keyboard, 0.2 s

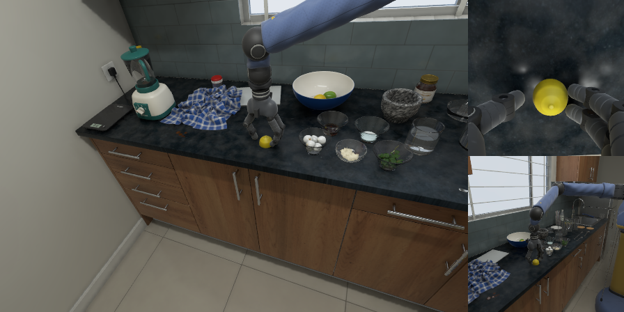R 32 613 778, 0 100 -1, 87 0 -49, 58, tips 0 -41 176, 15 39 178, -15 39 178. Camera 641, -9 66 74, 99 14 0

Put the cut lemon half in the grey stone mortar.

> x2 thumb 0 2 0 index 0 -3 -1 middle 0 -3 -1
